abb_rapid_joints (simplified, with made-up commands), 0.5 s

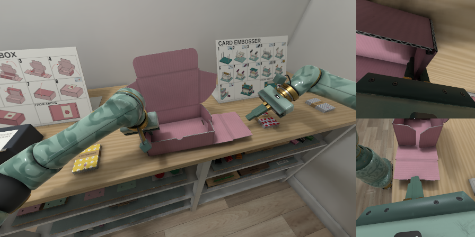R joints 90 79 -76 85 -75 95 -126, 517 -394 72, 9 73 -68, 98 4 17, 0. L joints 83 13 -66 100 86 -117 -74, 583 -6 32, 40 -15 -90, 13 99 -11, 9. Torso joints 171. Base. Head -16 42. Camera 226 -23 409, 71 -20 -67, -28 -96 0
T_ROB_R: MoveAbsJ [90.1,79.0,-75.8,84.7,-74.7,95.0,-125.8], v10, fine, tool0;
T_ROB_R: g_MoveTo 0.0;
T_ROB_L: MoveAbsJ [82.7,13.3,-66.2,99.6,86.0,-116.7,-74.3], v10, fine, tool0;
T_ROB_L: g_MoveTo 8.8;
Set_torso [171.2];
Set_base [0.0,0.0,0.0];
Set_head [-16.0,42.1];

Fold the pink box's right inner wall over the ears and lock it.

T_ROB_R: MoveAbsJ [83.2,77.6,-76.9,83.2,-69.7,86.8,-127.0], v150, fine, tool0;
T_ROB_L: MoveAbsJ [82.7,13.3,-66.1,99.6,86.0,-116.6,-74.4], v10, fine, tool0;
T_ROB_L: g_MoveTo 4.2;
Set_base [0.0,-0.1,0.0];
Set_head [-15.9,42.1];
